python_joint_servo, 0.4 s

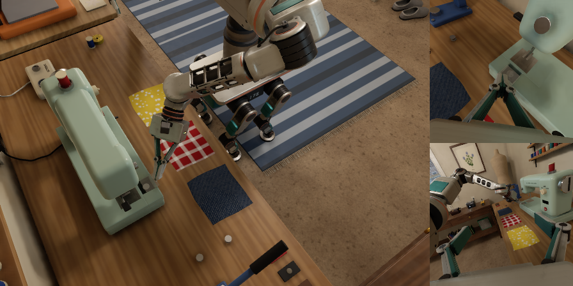R joints 44 32 -15 137 -109 72 -29, 466 -46 268, 17 98 -12, 98 -18 -9, 144. L joints -34 132 29 109 -142 68 87, 704 488 92, 57 40 -71, 57 -82 0, 0. Torso joints 172. Camera 838 980 1014, -31 -45 -84, -84 55 2
right.servo_j([0.774, 0.555, -0.254, 2.389, -1.910, 1.256, -0.511])
right.gripper.move(0.144)
left.servo_j([-0.585, 2.308, 0.511, 1.896, -2.477, 1.187, 1.515])
left.gripper.move(0.000)
torso.move(0.172)

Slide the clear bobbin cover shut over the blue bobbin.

right.servo_j([0.774, 0.554, -0.254, 2.385, -1.908, 1.256, -0.515])
left.servo_j([-0.629, 2.342, 0.540, 1.816, -2.438, 1.154, 1.493])
